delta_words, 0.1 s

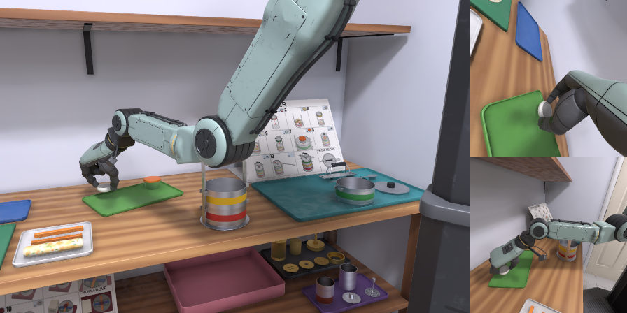R -390 376 1059, 2 92 40, -96 -9 25, 24, tips 19 27 149, 20 85 150, 8 53 80, -14 50 71. Base. Camera 433, 0 26 97, 100 -1 0

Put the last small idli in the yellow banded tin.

R right 38 up 17 near 3 cw 4 close 15t500506499i501495499m500500500r500500500
